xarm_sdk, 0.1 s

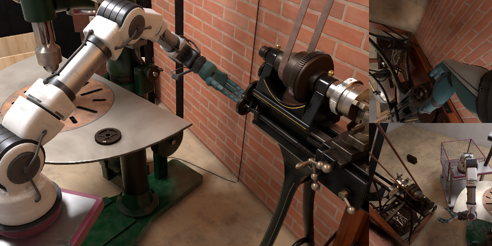R 840 -505 949, -71 -71 -4, 56 -52 -65, 83, tips 15 -2 124, 21 96 126, 4 96 125, -12 97 122. Camera -241 -648 1568, 80 22 -56, 27 -96 0
arm.set_servo_cartesian([839.7, -504.7, 948.6, -93.1, 49.6, 132.7])
arm.set_gripper_position(737)
arm.move_thumb(15.1, -2.2, 124.4)
arm.move_index(21.1, 95.8, 125.8)
arm.move_middle(4.1, 96.2, 125.4)
arm.move_ring(-12.5, 96.9, 121.7)

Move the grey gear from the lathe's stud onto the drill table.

arm.set_servo_cartesian([833.2, -511.7, 945.0, -90.4, 49.9, 134.6])
arm.set_gripper_position(739)
arm.move_thumb(15.2, -2.5, 124.3)
arm.move_index(21.0, 95.4, 125.9)
arm.move_ring(-12.5, 96.7, 121.7)
